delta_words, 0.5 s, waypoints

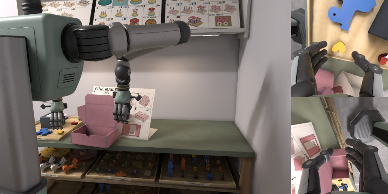R -110 342 1111, -1 100 8, -39 7 -92, 30, tips 0 -25 145, 23 23 147, 0 23 147, -23 23 147. L -521 444 1332, 0 100 0, -3 0 100, 62, tips 0 41 145, 23 -39 147, 0 -39 147, -23 -39 147. Base. Camera 508, 0 21 98, 100 2 0

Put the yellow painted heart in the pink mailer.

R near 1 tipaway 0 open 1t500500501i500500500m500500500r500500500 L down 37 near 1 tipaway 0 open 1t500500500i500500500m500500500r500500500 B500500500
